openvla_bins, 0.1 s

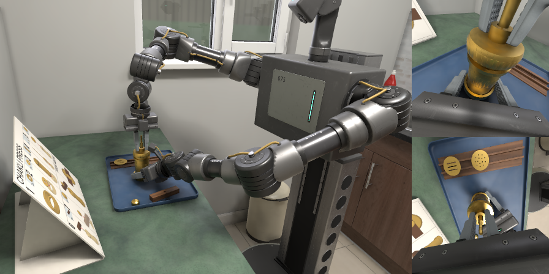R -232 35 1061, -6 92 38, 91 -11 41, 20. L -238 132 1101, -72 19 66, 61 -27 74, 63. Camera 577, 5 -92 -38

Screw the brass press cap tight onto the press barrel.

128 128 128 126 168 144 25 128 128 128 128 128 128 124
